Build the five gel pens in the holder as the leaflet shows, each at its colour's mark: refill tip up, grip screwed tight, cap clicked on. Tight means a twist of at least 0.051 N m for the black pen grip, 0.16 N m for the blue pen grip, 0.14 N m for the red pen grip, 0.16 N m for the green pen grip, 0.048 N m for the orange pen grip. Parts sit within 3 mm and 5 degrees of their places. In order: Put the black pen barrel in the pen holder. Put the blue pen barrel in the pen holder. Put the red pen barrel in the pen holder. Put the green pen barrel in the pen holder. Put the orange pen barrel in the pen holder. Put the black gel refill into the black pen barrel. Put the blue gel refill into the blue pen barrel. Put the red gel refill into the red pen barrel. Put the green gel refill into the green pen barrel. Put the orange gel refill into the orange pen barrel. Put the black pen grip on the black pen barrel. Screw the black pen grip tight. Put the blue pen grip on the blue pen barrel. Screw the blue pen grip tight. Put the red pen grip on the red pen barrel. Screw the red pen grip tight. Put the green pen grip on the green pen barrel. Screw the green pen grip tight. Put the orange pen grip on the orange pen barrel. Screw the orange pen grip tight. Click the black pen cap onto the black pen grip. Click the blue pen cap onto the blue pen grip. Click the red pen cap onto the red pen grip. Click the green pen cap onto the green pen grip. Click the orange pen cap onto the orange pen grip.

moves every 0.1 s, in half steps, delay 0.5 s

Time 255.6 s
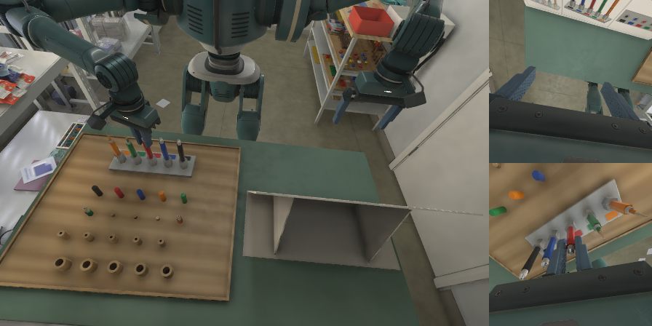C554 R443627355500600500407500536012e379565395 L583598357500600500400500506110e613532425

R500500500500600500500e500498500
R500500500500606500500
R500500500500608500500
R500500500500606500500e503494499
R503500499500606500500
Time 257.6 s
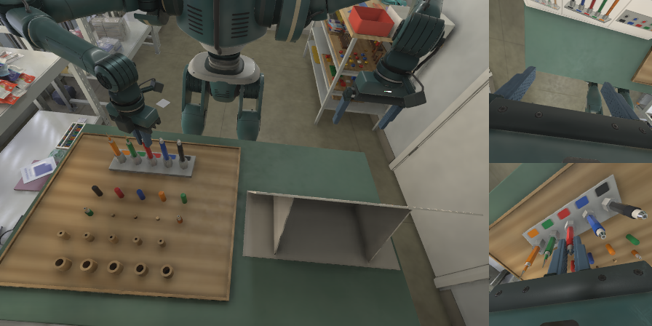C554 R443627355500600501587500450012e380566395 L583598357500600500400500506110e613533425

hold
R499500497500466500500
R499500497500436500500
R501500498500452500500
R500502500499482502514
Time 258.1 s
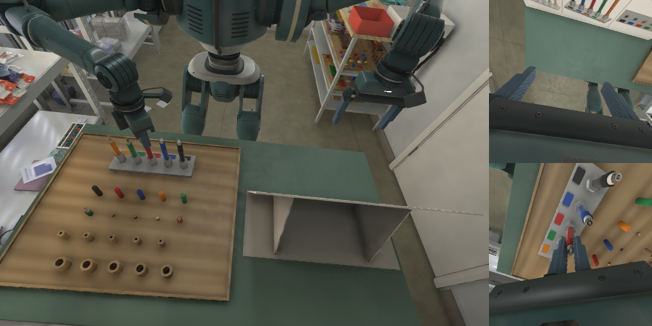C554 R443627355501600500561500421012e379565396 L583598357500600500400500506110e613533425

R500502500499496502509
R500500500
hold
R500498500500494500500
R500486500501456498500
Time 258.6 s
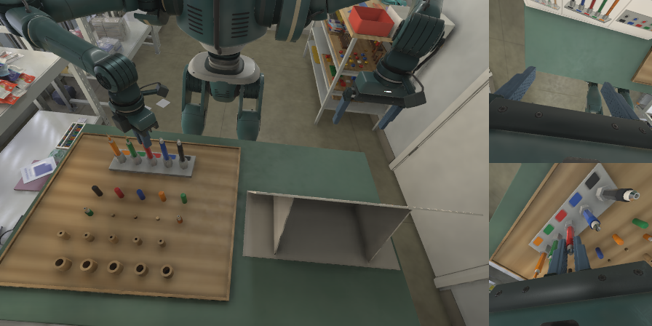C554 R443627355500600501582500443014e380565395 L583598357500600500400500506110e613533425

R500472500501414498500
R495452496500394500500
R490440487500392500511
R472456464500396500500e499482502
R456484441500396500500e500494500
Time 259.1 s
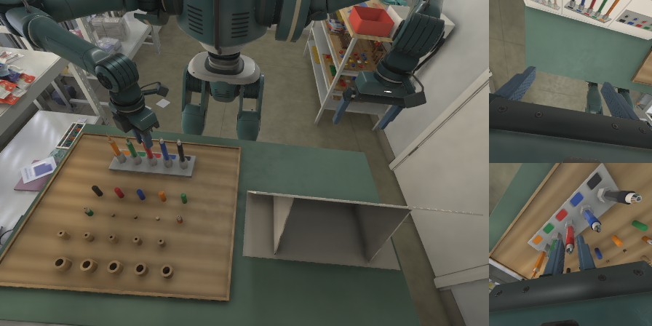C554 R443626355500600501590500456021e380565395 L583598357500600500400500506110e613533425

R445500430501396498500e503498497
R446504428501398498500
R448504429498398499500
R447508431497400501500
R448520434500400500500
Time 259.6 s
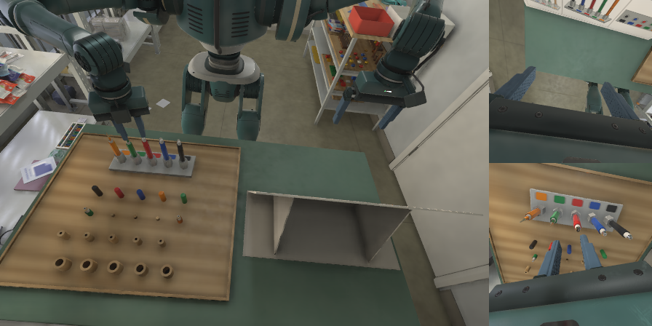C554 R436615345500600500580500560032e379561396 L583598357500600500400500506110e613532425

R453536438500398500500
R458554442498396499500
R464568452498394499500
R471574461499392502500
R475574467499390502500
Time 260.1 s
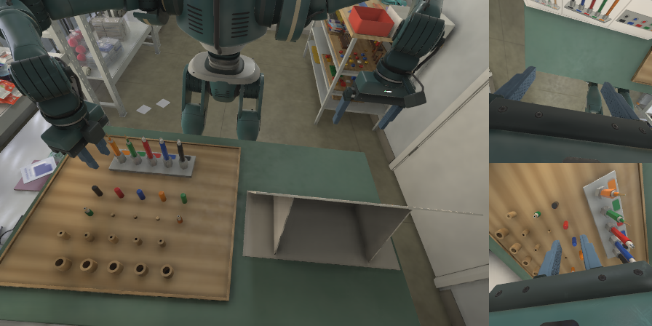C554 R422619326501600501497499600032e383563392 L583598357500600500400500506110e613532425

R481562474500392500500
R488544484498392499500
R493524490498416499500
R497508497500460500500
hold
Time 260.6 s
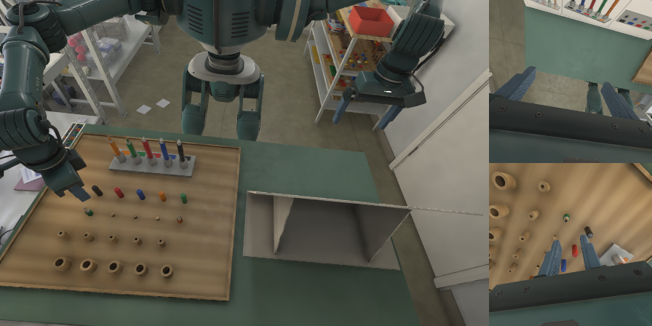C554 R413635315500600500419500559032e391572387 L583598357500600500400500506110e613532425

hold
R500512500
R500524500
R501534498
R499538497
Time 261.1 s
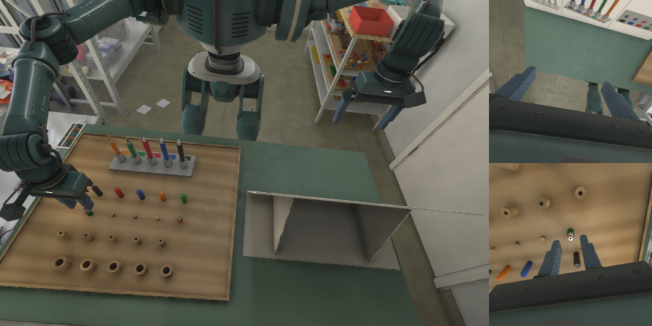C554 R412641313500600500400500504032e394575385 L583598357500600500400500506110e613532425

R500536500
R499528502
R500514500
R500504500
hold
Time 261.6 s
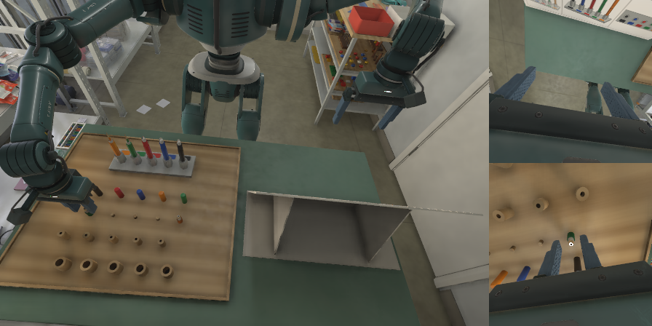C554 R412649312500600500400500504032e396579385 L583598357500600500400500506110e613532425

R500500500500500500468
hold
hold
hold
hold
hold
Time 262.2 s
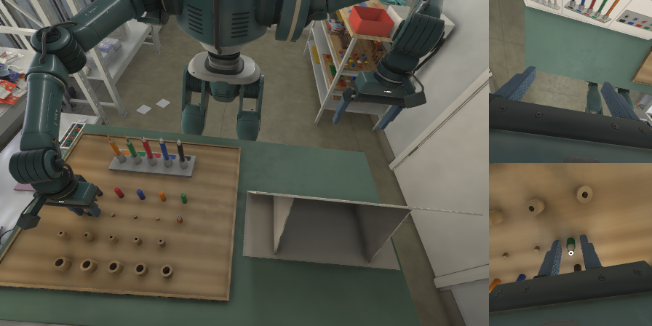C554 R412652313500600500400500504032e397580385 L583598357500600500400500506110e613532425

R500496500
R500482500
R500464500
R500438500
R498414499
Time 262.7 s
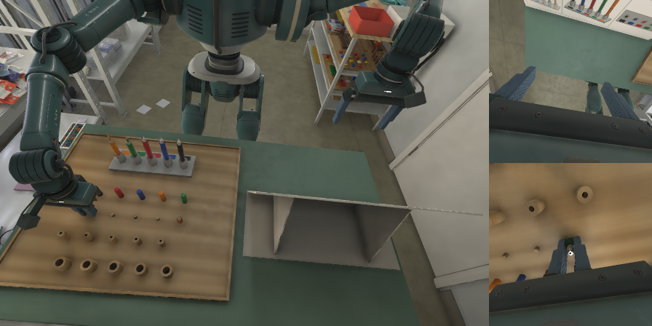C554 R412652313500600500400500504013e397580385 L583598357500600500400500506110e613532425

R501400503
R505394509
R513404530
R524420554e452458534
R536450577500500500500e445470541 Le500500500
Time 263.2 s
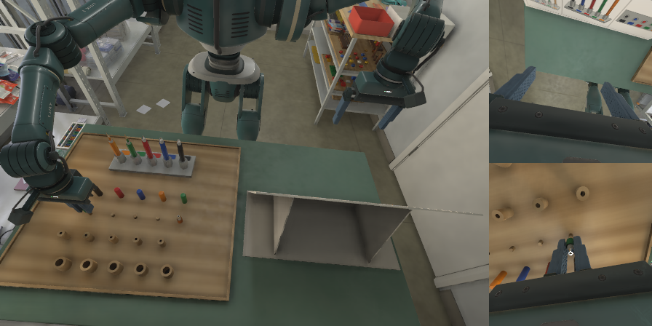C554 R411639312500600500400500504013e394574385 L583598357500600500400500506110e613532425

R543478591
R546498599
R548502600
R547508597
R542508588
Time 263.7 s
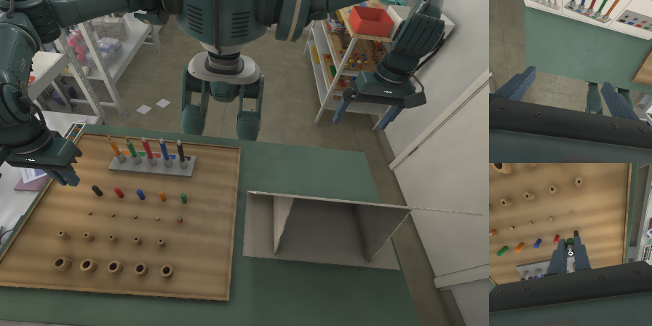C554 R415616321500600499400500504013e384562392 L583598357500600500400500506110e613532425

R531506568
R522504545
R512504523
R504502506
hold
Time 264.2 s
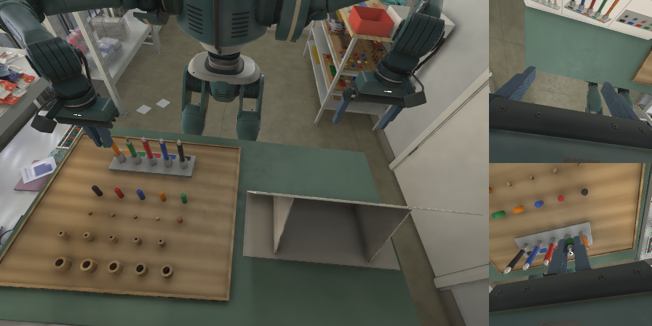C554 R428615348500600499400500504013e373563402 L583598357500600500400500506110e613532425

hold
R500508500500484500500
R501518498501468498500e500502500
R499522497501464498500
R498524499500464500500
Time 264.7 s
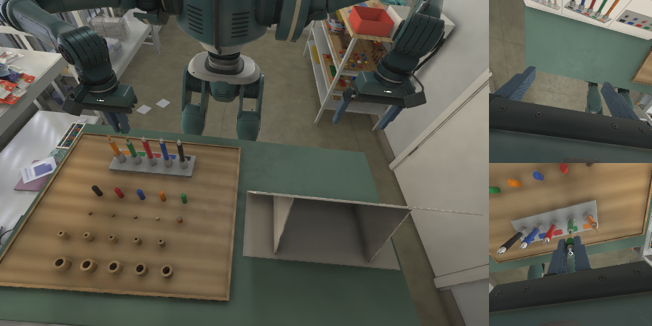C554 R431616356500600500400500504013e372563403 L583598357500600500400500506110e613532425

R499526502500462500500
R502524501500462500500
R500520500500464500500
R500516500500464500500
R500514500500462500500
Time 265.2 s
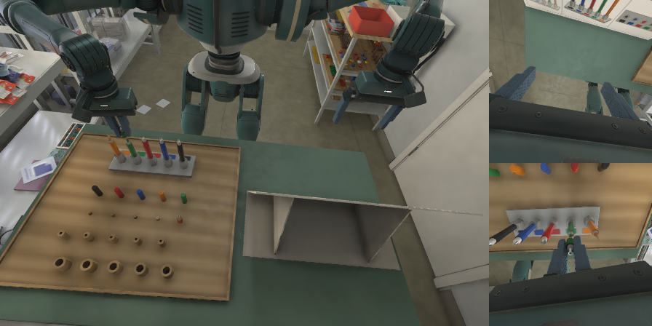C554 R431620356501600501402501479013e372564403 L583598357500600500400500506110e613532425

R500510500500472500500
R500506500500526500500
R500502500500580500500
R500502500500604500500e497494501
R500502500499610502500
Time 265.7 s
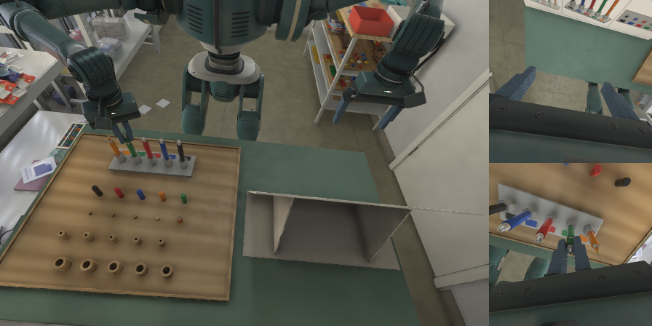C554 R431626356500600501416501445013e372567403 L583598357500600500400500506110e613532425

R500502500499610502500
R500502500500610500500
R500502500500608500500
R500502500500608500500
R500502500499608502500e501496498
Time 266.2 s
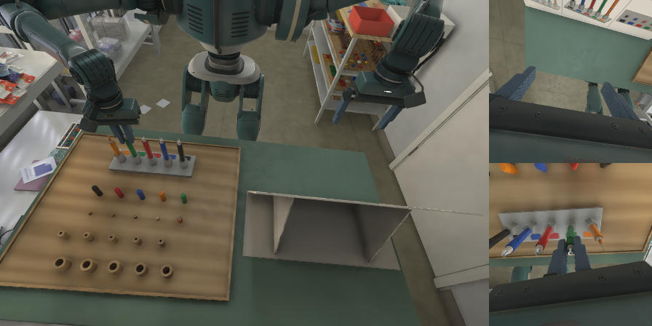C554 R431626356500600501402500519013e372566403 L583598357500600500400500506110e613532425

R500502500501608503500
R500502500500608500500
R500504500500610500500
R500502500500608500500
R500502500502608501500e501496498
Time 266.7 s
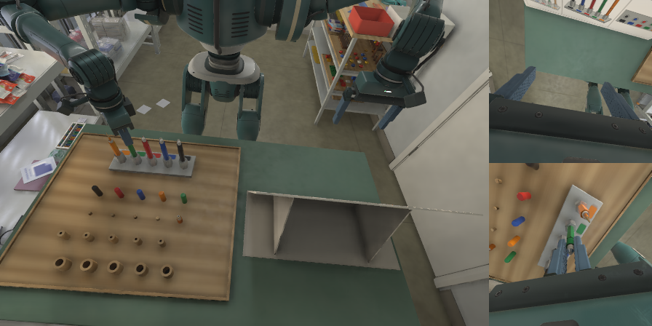C554 R431626356500600500457500590013e372567403 L583598357500600500400500506110e613532425

R500504500502610501500
R500504500501608503500
R499502502499608502500
R500502500500608500500
R500504500502608501500e501498498
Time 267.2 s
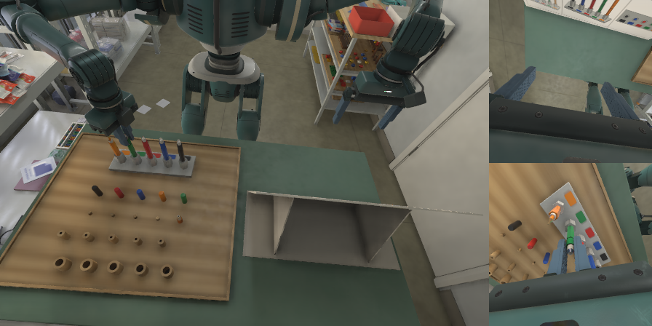C554 R431626356501600501556499583013e372567403 L583598357500600500400500506110e613532425

R500504500502608501500
R500504500500610500500
R500504500500610500500
R500504500502608501500
R500504500502610501500e501496498
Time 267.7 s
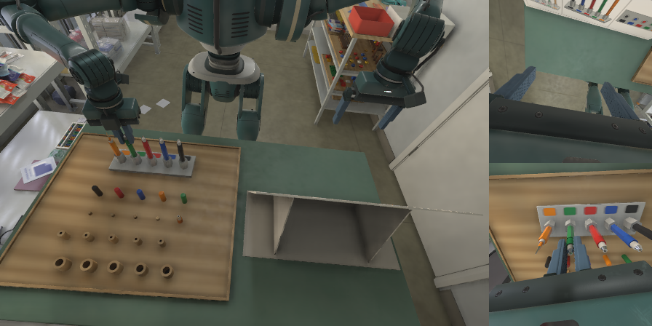C554 R431626356501600501600499495013e372567403 L583598357500600500400500506110e613532425

R500504500500608500500
R500504500499610502500
R500504500500608500500
R500504500500600500500
R500504500500562500500
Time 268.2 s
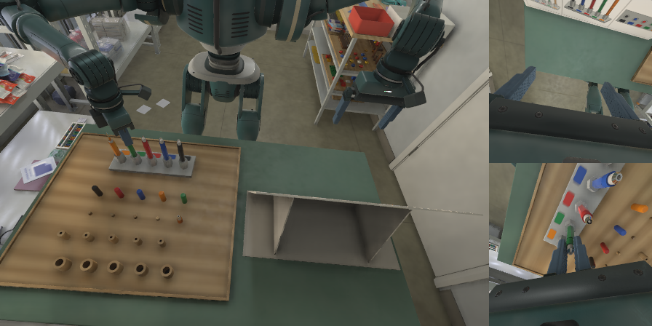C554 R431626356501600501546500411013e372567403 L583598357500600500400500506110e613532425

R500504500500522500500
hold
hold
R500500500500500500500
hold
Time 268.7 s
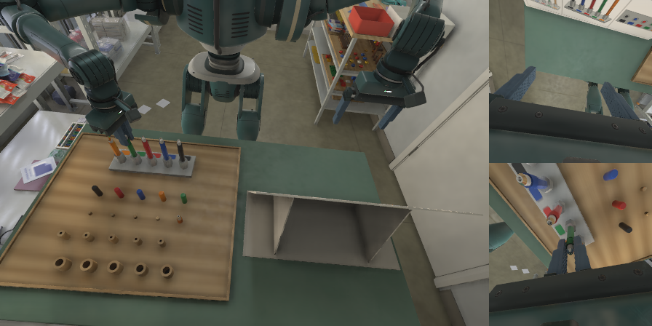C554 R431626356500600500459501409013e372568403 L583598357500600500400500506110e613533425

hold
hold
R500500500500500500514
R500500500500500500508
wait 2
R500500500500496500500
R500502500500460500500
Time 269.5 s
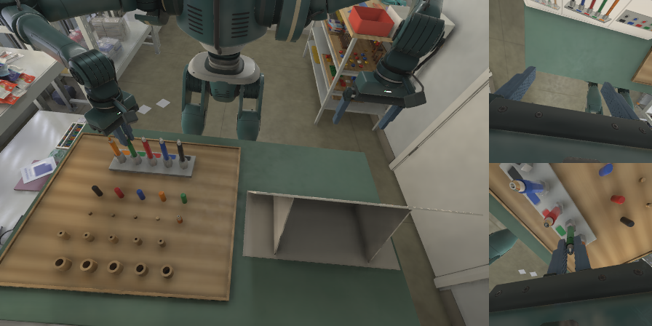C554 R431626356500600500458501409013e372568403 L583598357500600500400500506110e613533425

R500502500501416498500
R500502500501394498500
R500502500500392500500
R500500500500390500500
R500498500501390498500e500496500
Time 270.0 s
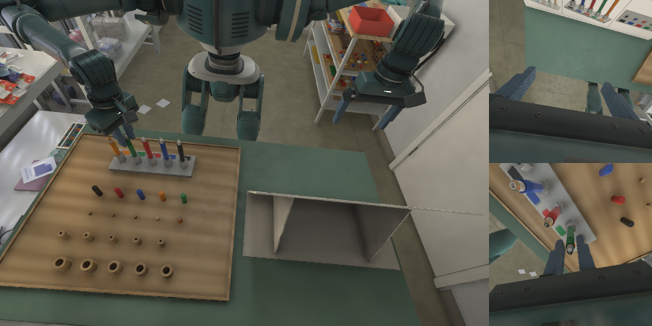C554 R431626356500600500462500407021e372568403 L583598357500600500400500506110e613532425

R500500500501392498500
R500500500498392499500
R500500500498390499500
R500500500501390498500e501492498
R500500500501390498500
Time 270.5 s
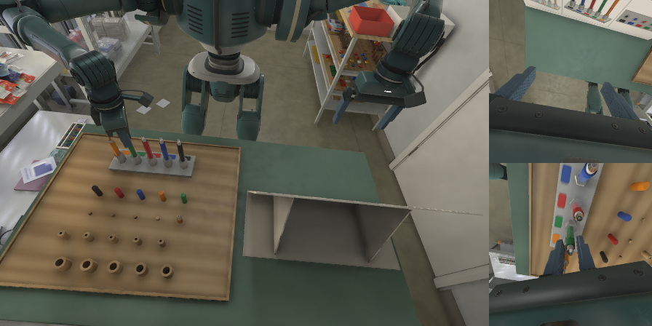C554 R431627356500600501558501418021e372569403 L583598357500600500400500506110e613532425

R501500498500392500500
R500500500500390500500
R500500500501390498500
R500500500501390498500
R500500500501390498500
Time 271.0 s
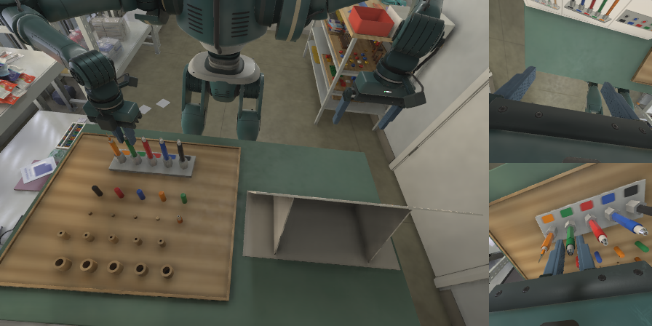C554 R431627356501600501600499509021e372568403 L583598357500600500400500506110e613533425

R500500500501390498500e501492498
R500500500501390498500
R500500500498390499500
R500500500498392499500
R500500500501390498500
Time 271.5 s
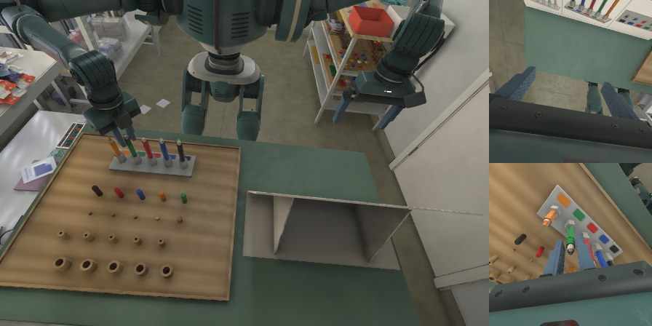C554 R431627356500600501543499590021e372568403 L583598357500600500400500506110e613533425

R500500500501390498500
R500500500500392500500e501492498
R500500500500390500500
R500500500501392498500
R500502500501392498500
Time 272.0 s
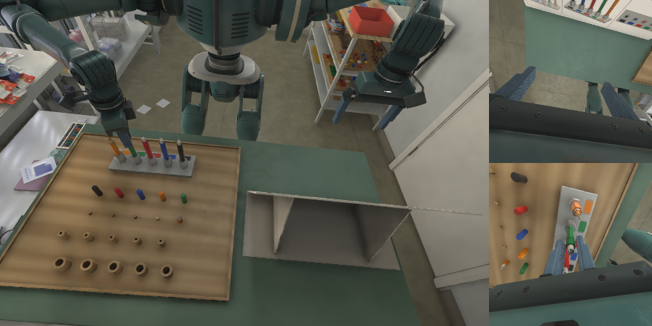C554 R431627356501600501435500576021e372568403 L583598357500600500400500506110e613533425

R500500500500428500500
R501498498500472500500
hold
hold
R500500500500502500479
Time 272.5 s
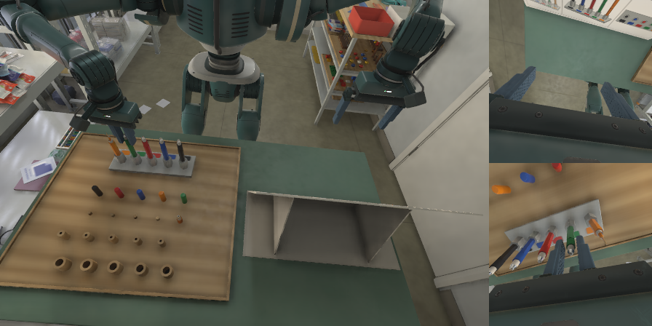C554 R431627356501600501400501493021e372568403 L583598357500600500400500506110e613533425

hold
hold
hold
R500500500500502500500
R500500500500538500500
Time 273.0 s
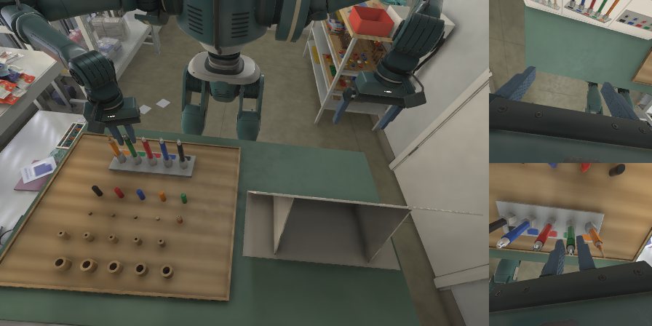C554 R431627356501600501405501470020e372568403 L583598357500600500400500506110e613533425

R500500500499582502500
R500500500499604502500
R500500500500608500500e500498500
R500500500500610500500
R500500500499610502500
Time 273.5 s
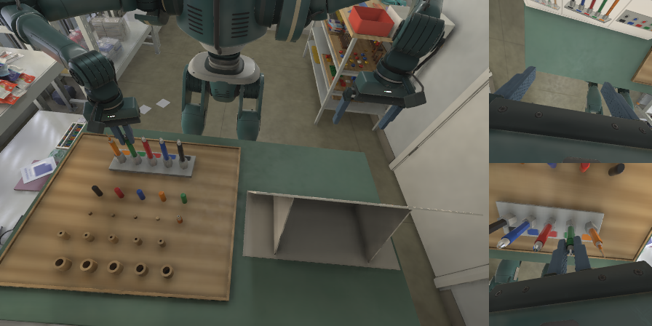C554 R431627356501600501403501475013e372568403 L583598357500600500400500506110e613533425

R500500500499608502500
R500500500500610500500e500498500
R500500500500610500500
R500500500499610502500
R502500501499610502500
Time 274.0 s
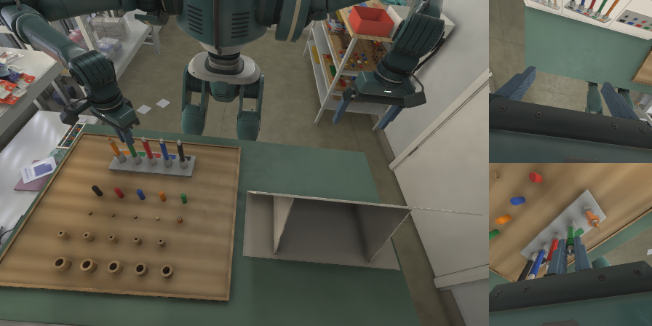C554 R431627356500600501433500574013e372568403 L583598357500600500400500506110e613533425

R502500501500610500500e500498500
R500500500500610500500
R500500500500610500500
R500500500500610500500
R500500500500610500500e501494498
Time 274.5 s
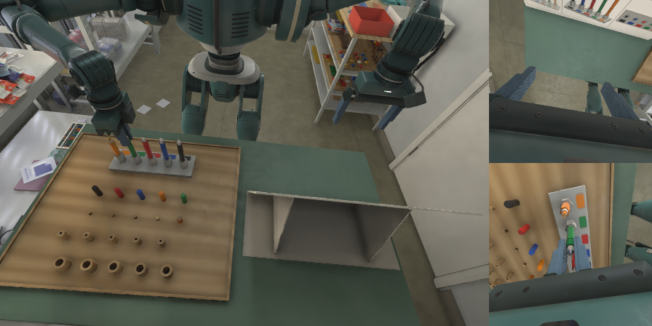C554 R431627356500600500521499598013e372568403 L583598357500600500400500506110e613532425

R501500498502610501500
R501500498501608503500
R500500500499608502500
R500500500499610502500
R500500500500610500500
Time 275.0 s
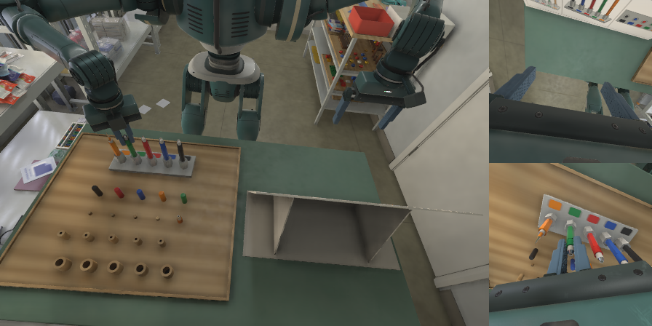C554 R431627356501600500595499531013e372568403 L583598357500600500400500506110e613533425

R500500500500610500500
R500500500499610502500e500498500
R500500500499610502500
R500500500499608502500
R500502500500606500500e500498500
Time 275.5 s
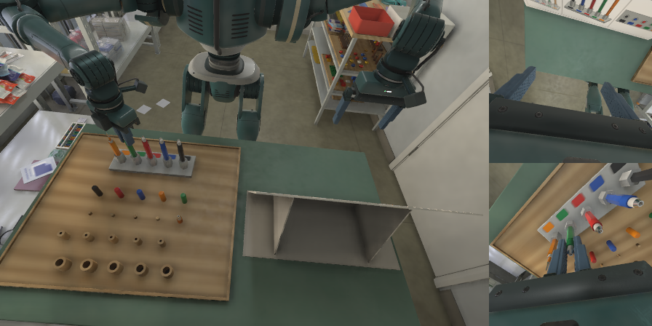C554 R431627356500600501575500433013e372569403 L583598357500600500400500506110e613533425

R500500500500572500500
R500500500500528500500
hold
hold
R500500500500500500514
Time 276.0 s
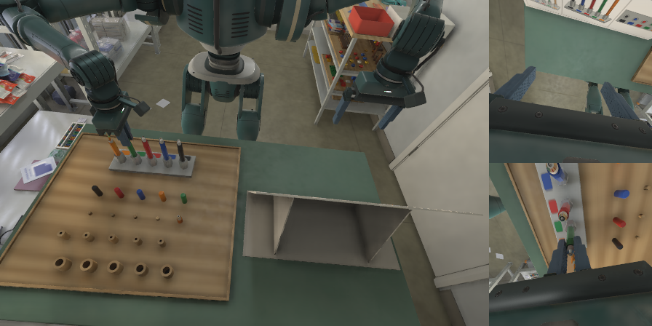C554 R431627356500600501480501402013e372569403 L583598357500600500400500506110e613532425

R500500500500500500508
hold
hold
R500500500500482500500
R500500500500440500500
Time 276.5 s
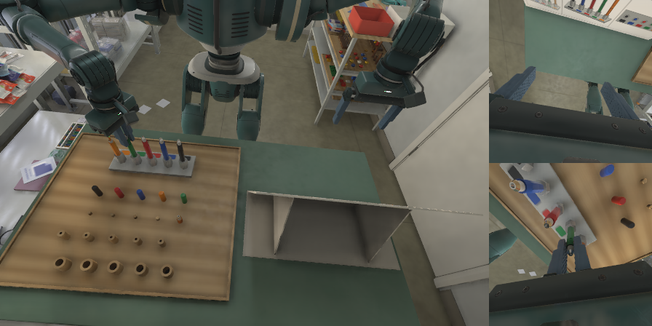C554 R431627356501600501459501409014e372568403 L583598357500600500400500506110e613532425

R500500500500406500500
R500500500501392498500
R500500500501390498500
R500500500500390500500e501492498
R500500500500390500500
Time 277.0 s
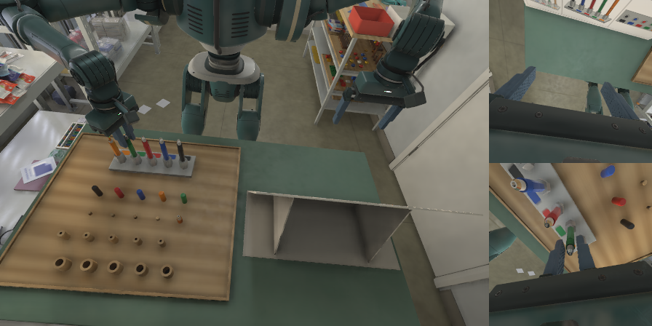C554 R431627356500600501470501405021e372568403 L583598357500600500400500506110e613532425

R500500500501390498500
R500500500501390498500
R498500499499390497500
R500500500499390497500
R500500500500390500500e501492498
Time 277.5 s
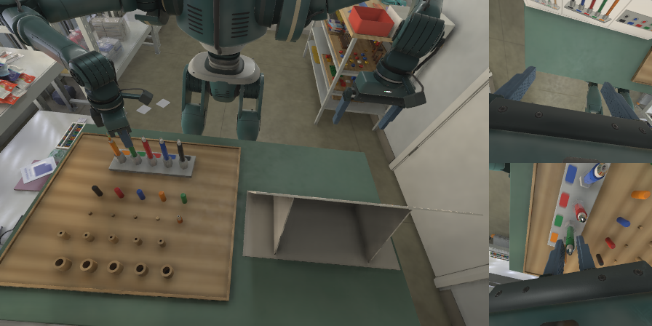C554 R431627356500600501565501424021e373568403 L583598357500600500400500506110e613533425

R500500500500390500500
R500500500501390498500
R500500500501392498500
R500500500498390499500
R500500500498390499500
